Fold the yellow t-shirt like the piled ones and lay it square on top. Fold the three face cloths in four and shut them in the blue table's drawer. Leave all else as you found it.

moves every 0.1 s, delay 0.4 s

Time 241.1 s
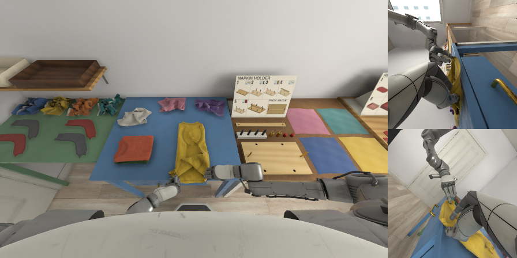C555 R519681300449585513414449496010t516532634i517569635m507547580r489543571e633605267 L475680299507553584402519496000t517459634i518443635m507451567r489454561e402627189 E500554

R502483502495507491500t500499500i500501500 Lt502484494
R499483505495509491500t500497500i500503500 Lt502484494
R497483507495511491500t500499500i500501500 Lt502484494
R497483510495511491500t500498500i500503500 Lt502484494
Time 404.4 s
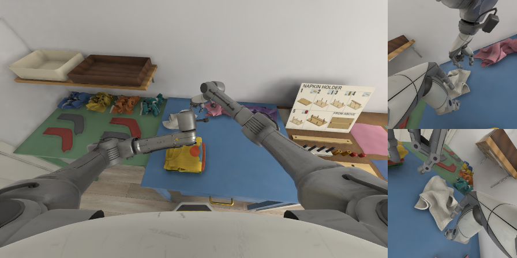C555 R504665407501599511401499517018t515527634i516574635m507547580r489544571e562600320 L494652369508599511525509404018t515473634i517426635m507453580r489456571e415616304 E500554

hold
hold
R500501498 L500502499
R500508498e496506502 L500509499e499507501
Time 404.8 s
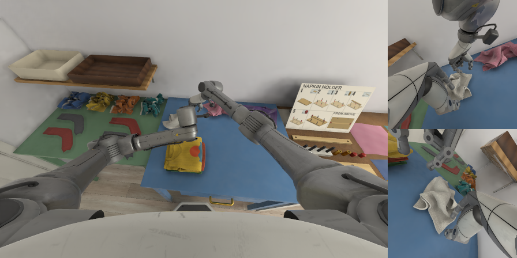C555 R502665407501599514400500510018t515527634i516574635m507547580r489544571e559599321 L494647371508599511525509404018t515473634i517426635m507453580r489456571e416614306 E500554

R500516498e496515502 L500517499e499516502
R501521498e496521501 L500521499e500522501
R500519499e496519502 L500520500e500521501
R500515498e497515502 L500515499e500517501
R500506498e497507502 L500507498e500509501
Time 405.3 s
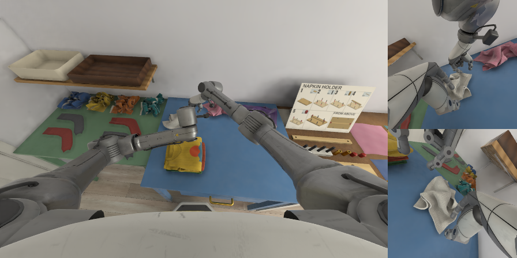C555 R502666407501599514400500510018t515527634i516574635m507547580r489544571e559599321 L494648371508599511525509404018t515473634i517426635m507453580r489456571e415614306 E500554

hold
hold
hold
hold
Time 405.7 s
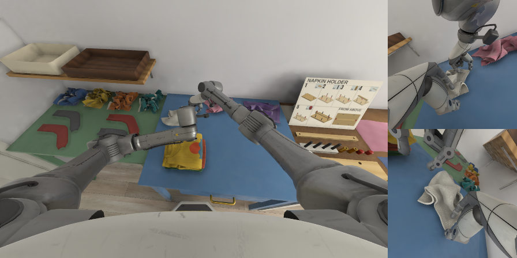C555 R501665407501599514400500510018t515527634i516574635m507547580r489544571e559599321 L494648371508599511525509404018t515473634i517426635m507453580r489456571e415614306 E500554

hold
R501500498
R501501498
hold
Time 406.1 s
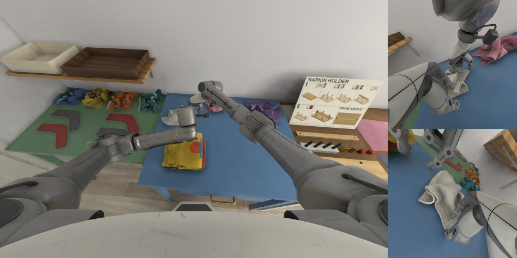C555 R502665407501599514400500510018t515527634i516574635m507547580r489544571e559599321 L494647371508599511525509404018t515473634i517426635m507453580r489456571e415614306 E500554

R500501499
hold
Rt500502500
R500500498t500504500i500498500
R499500498t501511498i501492498m500500498r500500498
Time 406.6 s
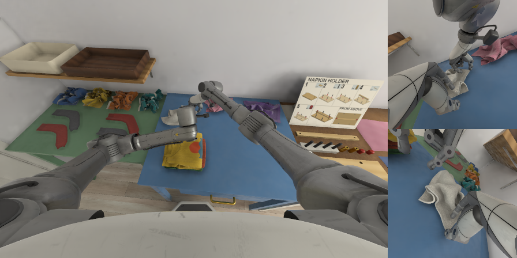C555 R502665407501599514400500510018t515527634i516575635m507547580r489544571e559599321 L494647371508599511525509404018t515473634i517426635m507453580r489456571e415614306 E500554

R498501498t501516496i502485496m500500496r500500497
R498501498t501516495i502484496r500500497
R498500498t500511497m500500497r500500497
R498499499t500506498i501494499m500500497r500500497
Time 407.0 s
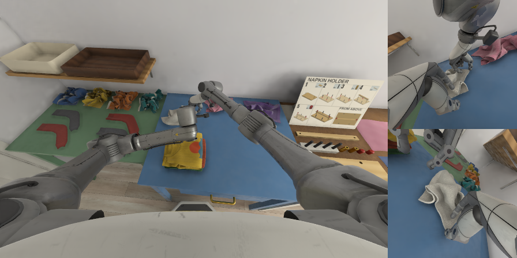C555 R501665407501599514400499510016t515528634i516574635m507547580r489544571e559599322 L494647371508599511525509404018t515473634i517426635m507453580r489456571e415614306 E500554

R498499499t500507498i501494498m500500497r500500497
R498500499t500508498i501493498m500500497r500500497
R498500498t500508498m500500497r500501497
R497500498t500509497i501493498m500500497r500501497
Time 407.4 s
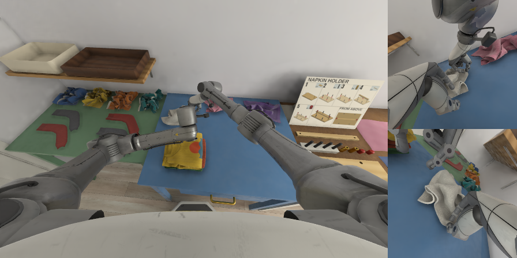C555 R501666407501599514400500510000t517541631i518561632m507547576r489544568e558599321 L494647371508599511525509404018t515473634i517426635m507453580r489456571e415614306 E500554

Rt500510497i501492498m500500497r500501497
R498500499t500510497m500500497r500501498
R498500499t500510497i501491497m500501497
R498501499t500511497i501491497r500501499
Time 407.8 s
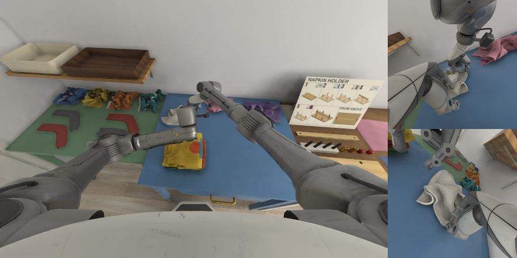C555 R500666408501599514400500510000t517542632i518560633m507548572r489544564e557598322 L494647371508599511525509404018t515473634i517426635m507453580r489456571e415614306 E500554

R499500498t500512496
Rt501512496
Rt501512496i502490497
Rt501512496
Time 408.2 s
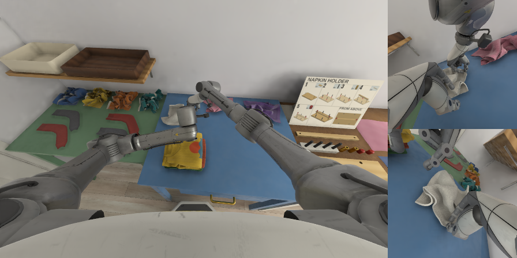C555 R499666408501599514400500510000t517541632i518560633m507548569r489545561e555598322 L494647371508599511525509404018t515473634i517426635m507453580r489456571e415614306 E500554

Rt501513496i502490496
R500501498t501514496i502489496
Rt501514496
Rt501514495
Rt501514495i501488496
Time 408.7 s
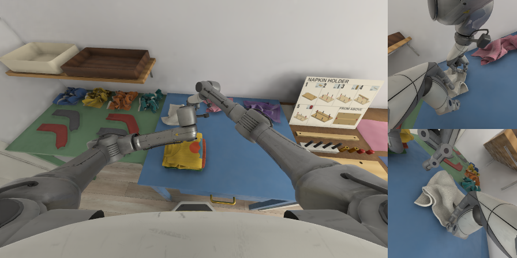C555 R498666408501599514401500510000t517542633i518560634m507549568r489546560e555597322 L494647371508599511525509404018t515473634i517426635m507453580r489456571e415614306 E500554

Rt501514495
Rt501514495
R501496498t501515494i502488495
R502491498500501500500t501515494
R503486499t501515494i502487495
R503484500500502500500t501515495
R503484499t501515495
R502485499500501500500t501515495
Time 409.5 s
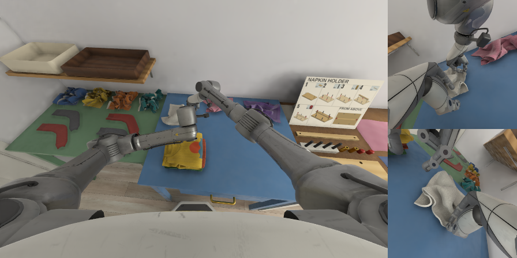C555 R498665408501599514401500510000t517542634i518559634m507549568r489546560e556597322 L494647371508599511525509404018t515473634i517426635m507453580r489456571e415614306 E500554

R502490499t501516494
Rt501516494
Rt501516494
Rt501516494
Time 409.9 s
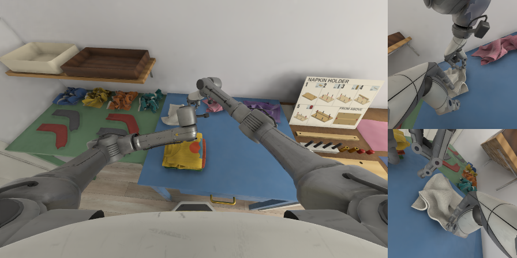C555 R499659408501599514401500512000t517542634i518559634m507549568r489546560e559598322 L494647371508599511525509404018t515473634i517426635m507453580r489456571e415614306 E500554

R500498498t501516494
R504491499500503500500t501516494
R509484501501506501500t501516494
R512481501501507501500t501516494
R513481501500507501500t501516494 L501499499
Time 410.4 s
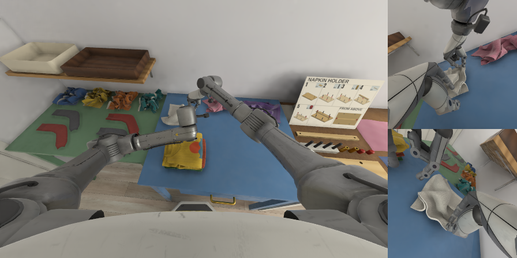C555 R500657408501599514401500512000t517542634i518559634m507549568r489546560e560597322 L494647371508599511525509404018t515473634i517426635m507453580r489456571e415614306 E500554

R513481500500507501500t501516494
R515482500500506501500t501516494
R516484498500507501500t501516494
R517484498500508501500t501516494
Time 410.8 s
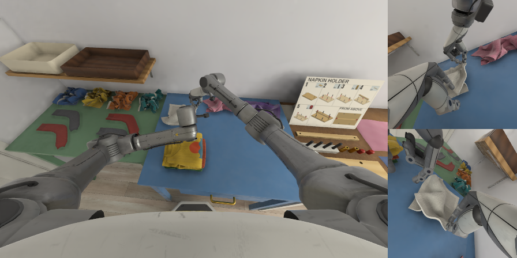C555 R503651409502599514402499520000t517542634i518559634m507549568r489546560e565599321 L494647371508599511525509404018t515473634i517426635m507453580r489456571e415614306 E500554

R516484498500509502500t501516494
R517485498500510502500t501516495
R517486497500510501500t501515495
R518487497500509501500t501515495
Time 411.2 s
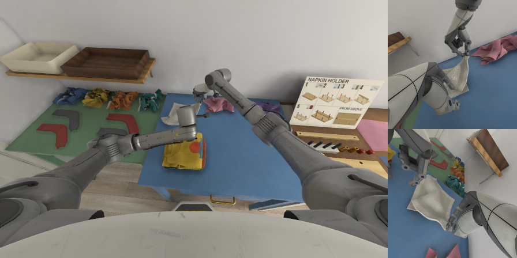C555 R510644409502599514405497530000t517542634i518559634m507549568r489546560e572600320 L494647371508599511525509404018t515473634i517426635m507453580r489456571e415614306 E500554

R519488497500509501500t501516494i502486495
R519488497500509501500t501516494
R519488497500509501500t501516494
R519489497501509501500t502516494
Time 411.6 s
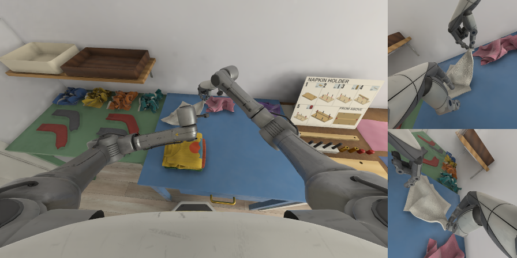C555 R517638409502599514410495544000t517542634i518560634m507549568r489546560e579602317 L494647371508599511525509404018t515473634i517426635m507453580r489456571e415614306 E500554

R512493497t502516494i503486494
R504497498500502500500t502516494
Rt502516494
Rt502516494
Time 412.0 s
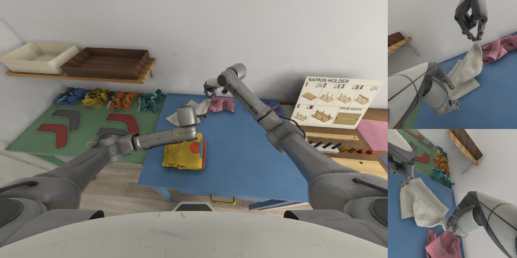C555 R525633408502599514417494555000t517542634i518559635m507549568r489546560e585603314 L494647371508599511525509404018t515473634i517426635m507453580r489456571e415614306 E500554

Rt501516494
R500499499t501516494
Rt501516494 L503499502501498499500
Rt501516494 L509501507501493497500
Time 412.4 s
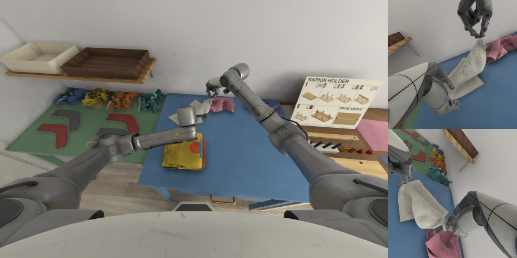C555 R527633408502599514419493558000t517542634i519559635m507549568r489546560e587604312 L494647371508599511525509404018t515473634i517426635m507453580r489456571e415614306 E500554

Rt501516494 L514502512501490496500
Rt501516494 L517503514501488496500
Rt501516494 L517503513501487495500
Rt501516494 L516504512501486495500
Rt501516494 L513506513502485495500
